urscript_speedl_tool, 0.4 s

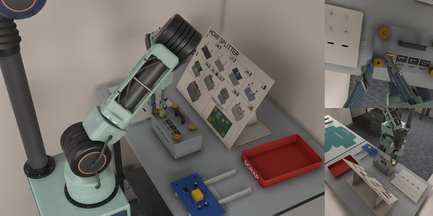R -20 1008 1202, 0 100 1, 80 1 -60, 31. Base. Camera 1970, 0 64 77, 100 0 0

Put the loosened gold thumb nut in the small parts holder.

speedl(in_tool([-0.002, -0.001, 0.001, 0.00, 0.00, 2.20]), a=5)
rq_move(198)
set_base([0.000, 0.000, 0.000])
